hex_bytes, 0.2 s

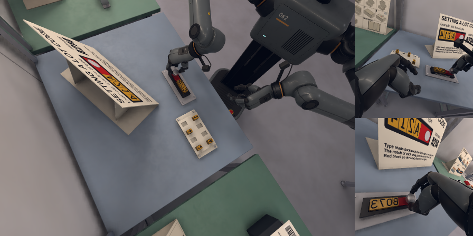R 65 650 411, -1 100 -1, -99 -1 11, 11, tips 14 27 123, 25 64 124, 6 44 71, -13 40 63. L 301 594 289, -52 68 51, 59 -15 80, 17, tips 16 -23 123, 26 -70 125, 6 -44 75, -13 -40 66. Base. Camera 715, 11 95 28, 99 -11 0

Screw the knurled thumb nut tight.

8077F98007F57FBD53FFF8008008008008008008008007EF800800800800800800800800800D2E800800800800800800800800800800800800800800800
